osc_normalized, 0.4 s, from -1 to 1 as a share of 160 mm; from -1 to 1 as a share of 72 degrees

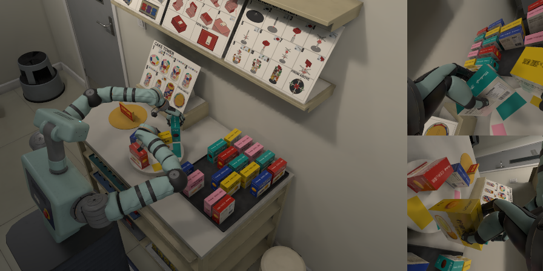R 545 7 232, 53 -19 -83, 33 94 0, 41, tips 13 12 105, 18 65 105, 3 66 105. L 668 42 232, 0 -1 -100, -79 61 0, 41, tips 13 -11 104, 17 -64 106, 3 -65 106. Base. Camera -126 -1023 1417, 49 53 -69, 74 -68 1

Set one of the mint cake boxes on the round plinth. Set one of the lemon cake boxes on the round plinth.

[0.003, -0.013, -0.002, 0.000, 0.000, 0.000, 0.36, 0.000, 0.000, 0.000, 0.000, 0.000, 0.000, 0.000, 0.000, 0.000, 0.003, -0.013, -0.001, 0.000, 0.000, 0.000, 0.36, 0.000, 0.000, 0.000, 0.000, 0.000, 0.000, 0.000, 0.000, 0.000, 0.001, 0.019, 0.013]
